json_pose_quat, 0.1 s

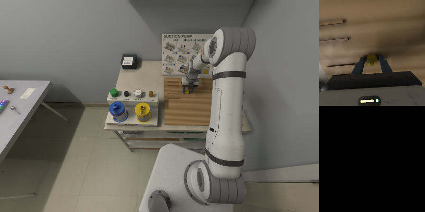R 597 178 22, -1 0 -100, 31 -95 0, 45. Base. Head 20 57. Camera -11 174 717, 51 19 -84, 35 -94 0
{"arm": {"position": [0.597, 0.178, 0.022], "rotation": [0.000, -0.987, -0.159, 0.005], "gripper": 0.045}, "base": [0.000, 0.000, 0.000], "head": [0.352, 1.002]}

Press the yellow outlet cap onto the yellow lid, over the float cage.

{"arm": {"gripper": 0.005}}
